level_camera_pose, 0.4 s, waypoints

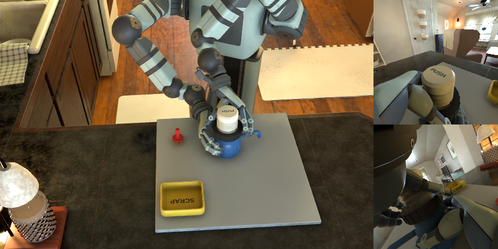R 89 834 801, 81 17 -56, -57 -2 -82, 73, tips 11 -3 105, 18 83 105, 4 82 107, -10 82 104. L 90 788 798, -25 71 -66, -94 0 35, 81, tips 6 21 98, 18 -95 102, 3 -98 104, -11 -101 98. Base. Camera 1799, -2 69 72, 100 3 0
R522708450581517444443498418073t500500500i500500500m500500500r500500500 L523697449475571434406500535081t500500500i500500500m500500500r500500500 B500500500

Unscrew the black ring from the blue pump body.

R522708450581517444443498418059t501527502i498488501m501485499r501493501 L523697449443572459441499581081t500502499i500499500
